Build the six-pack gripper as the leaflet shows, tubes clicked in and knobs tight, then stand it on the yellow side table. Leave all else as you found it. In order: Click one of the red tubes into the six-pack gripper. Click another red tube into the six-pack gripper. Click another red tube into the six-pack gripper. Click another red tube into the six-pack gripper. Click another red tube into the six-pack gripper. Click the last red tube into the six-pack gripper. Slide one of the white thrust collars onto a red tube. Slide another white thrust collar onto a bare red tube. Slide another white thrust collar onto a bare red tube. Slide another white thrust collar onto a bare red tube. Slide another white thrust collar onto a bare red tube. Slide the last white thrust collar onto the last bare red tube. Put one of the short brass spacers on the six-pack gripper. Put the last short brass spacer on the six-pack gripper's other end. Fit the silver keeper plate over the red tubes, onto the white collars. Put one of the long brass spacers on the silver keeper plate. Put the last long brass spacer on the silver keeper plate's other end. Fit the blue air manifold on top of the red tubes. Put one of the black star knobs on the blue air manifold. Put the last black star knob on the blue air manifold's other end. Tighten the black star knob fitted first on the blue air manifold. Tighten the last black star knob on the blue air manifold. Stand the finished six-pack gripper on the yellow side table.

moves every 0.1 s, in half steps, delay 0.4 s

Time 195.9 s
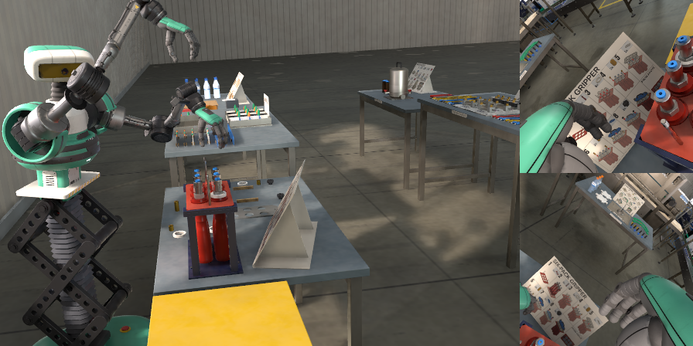C517 R433527690506600500599494515039t515520624i521574625m504573625r487574622l472576609e368538637 L446609726501600500411501546068t515495625i524412626m506412625r490459566l478461560e385606797

L468546608501492503500
L466548607500492500500
L465548605500490500500
L469542589500492500500e410436556
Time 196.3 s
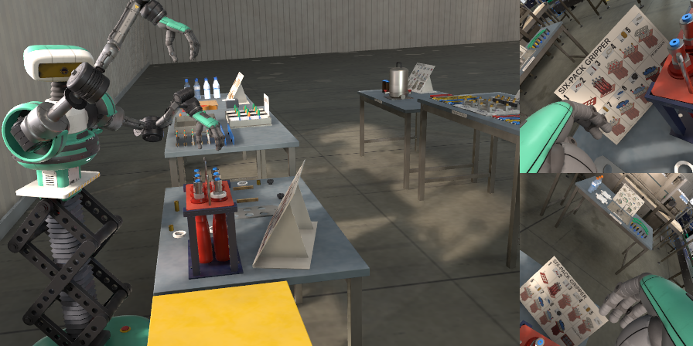C517 R433527691506600500599494515039t515520624i521574625m504573625r487574622l472576609e368538637 L439617751500600499409501541068t515495625i524412626m506412625r490459566l478461560e365608819

L475534572499494502500e431474528
L476532564501496503500e439532504
L473538576501494503500e433570488
L470546594502492501500
